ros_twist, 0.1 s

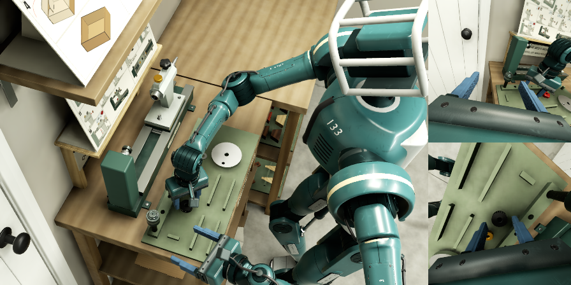R 462 51 51, 2 0 -100, 88 48 2, 53. L 445 257 196, 83 -49 -26, -51 -86 -1, 86. Base. Camera 406 776 1324, -1 -59 -80, -100 -3 4

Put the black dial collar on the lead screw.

right_twist: {linear: {x: -0.004, y: -0.009, z: -0.040}, angular: {x: 0.04, y: 0.08, z: 0.00}}
right_gripper: {position: 0.053}
left_twist: {linear: {x: 0.000, y: 0.000, z: 0.000}, angular: {x: 0.00, y: 0.00, z: 0.00}}
left_gripper: {position: 0.086}
cmd_vel: {linear: {x: 0.000, y: 0.000}, angular: {z: 0.00}}
